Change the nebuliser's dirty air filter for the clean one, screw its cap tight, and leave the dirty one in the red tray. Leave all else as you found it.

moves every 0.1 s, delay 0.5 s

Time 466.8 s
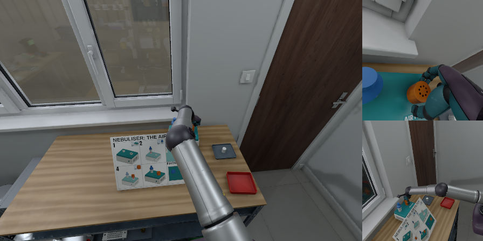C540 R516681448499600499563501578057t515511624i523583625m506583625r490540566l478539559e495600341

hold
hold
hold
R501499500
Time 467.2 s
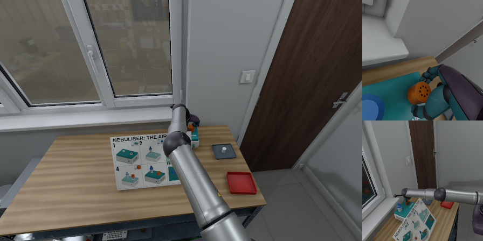C540 R515681448500600500578500563057t515511624i523583625m506583625r490540566l478539559e494606342

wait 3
Rt500505500i500495500m500496500
Rm500495500
Rt500505500i500495500
Rt500504500i500495500m500495500
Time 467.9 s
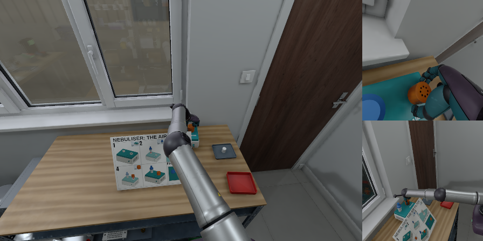C540 R515681449501600500578500563057t515511624i523583625m506583625r490540566l478539559e494607343

R502499498500499501500t500504500i500495500m500495500
R501499498500496501500t500504500i500496500
R502499499500480501500t500499500i500501500m500495500
R501499499500461500500t500505500i500498500m500498500
R502499498500447500500t500516497i499492499m500494498r500501498l501501498
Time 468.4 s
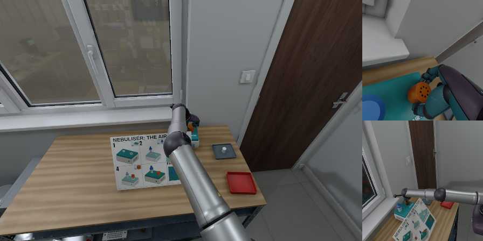C540 R515681449501600500578500563048t515515624i523578625m506579625r490540566l478539559e494607343

R502500497500442500500t501527493i499487497m500490496r500500497
R502500497500441500500t501528492i499486497m500487496l501500497
R502500498500442500500t501528492i499484497m500485496r500500497l501500497
R501499498500441501500r500500497
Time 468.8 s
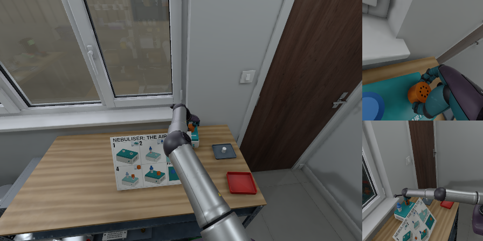C540 R515681448500600500574500568043t516517625i524575625m506575625r490540566l478539559e494605342

R501499499500440501500r500500497l500500498
R502498499500440502500r500500497l500500498
R502498499500443502500
R503498499500452502500t503528492r500501497l500501498
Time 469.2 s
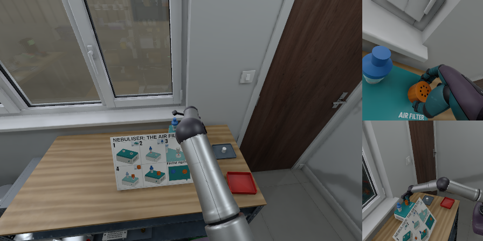C540 R515681448500600499527501596039t516520624i524574625m506574625r490540564l479540558e509589342

R503498498501469502500
R503499498
Rr500501499l500501498
hold
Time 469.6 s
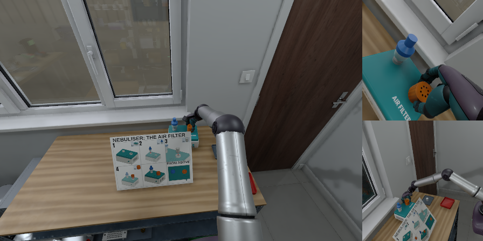C540 R515681448502600499460502592039t515520624i524574625m506574625r490540561l479540555e538592346

hold
Rt501517496i498491498m500491497
R501499499t500503500i500498500m500498500l500500501
Rt500498500i500502500m500502500
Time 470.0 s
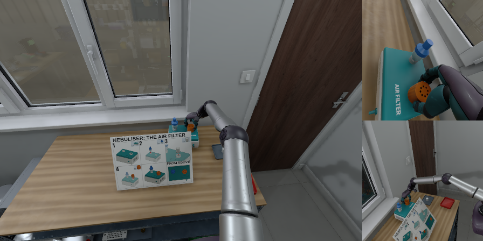C540 R515681448500600500420500559039t515520624i525573626m506574625r490541558l479541552e545606349

R500499500500503499500t500496500i500503500m500503500
R500499500500517499500t500492500i500507500m500507500r500499502l500499501
R499499499500533500500t500492500i499509500m500509500r500499504l501498503
R499499498500547500500t500495500i499506500m500505500l500499502
R500500497500555500500i499502500r499501505l501499505e452451488
R501500498500558499500i500499500m500499500r499501504
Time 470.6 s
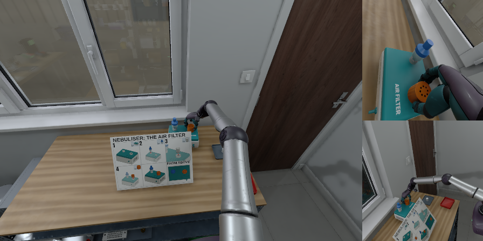C540 R515681448500600500419500559042t515518625i525575626m506575626r490541557l478541552e545607349

R501499499501559499500l501499504
R502497500501559499500t500501500r500500502l500500502
R501495500501560499500l500500502
R500495500501561499500r500499501
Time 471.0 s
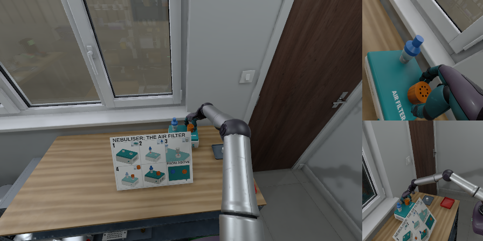C540 R515681449500600499440501580058t515511624i524584626m506584626r491540560l478540554e543596347

R498495501502562499500r500499501
R497497501501558498500
R497499499501542498500
hold
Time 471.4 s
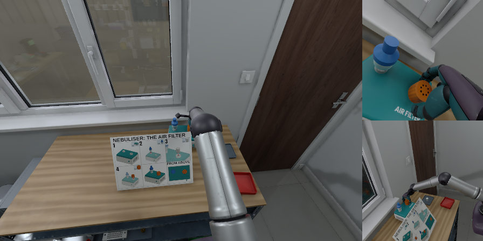C540 R516682448499600498513502599057t515511624i524583626m506583626r490541565l479539559e517587343

R500500497
hold
hold
hold
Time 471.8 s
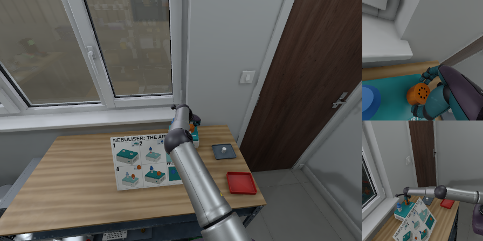C540 R516681449499600500573501568056t515511624i524583626m506583626r490540566l479539560e495602342

hold
Rt500505500i500496500m500495500
hold
Ri500496500m500495500
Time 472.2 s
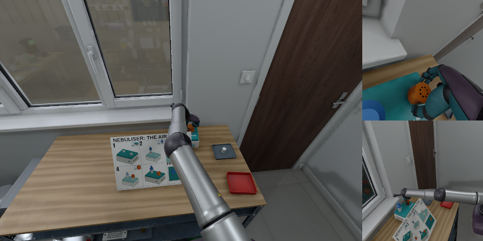C540 R515681449500600500581500559056t515511624i524583626m506583626r490540566l479539560e494608343

Rt500504500i500494500m500494500
R501499499500499500500t500504500i500494500m500494500
R501499499500496500500i500494500m500494500
R501499499500480500500t500499500i500493500m500500499
R501499498500461500500t500501499i500498499m500498499
R501499498500447501500t500513498i499494498m500494498r500500499l500500499
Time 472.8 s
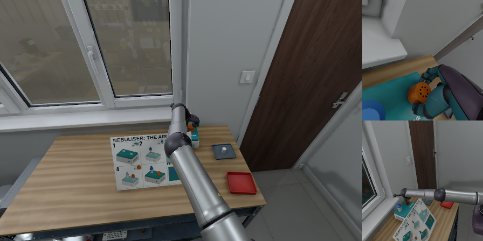C540 R515681449500600500581500559049t515515624i524579626m506579626r490540566l479539560e494609343

R501500497500441501500t501525495i498490497m500489497r500500497l501500497
R501500497500441500500t501530493i498485497m500485496
R501500497500442500500r500500497
R500500498500441500500i498484496m500485495r500500497l501500497
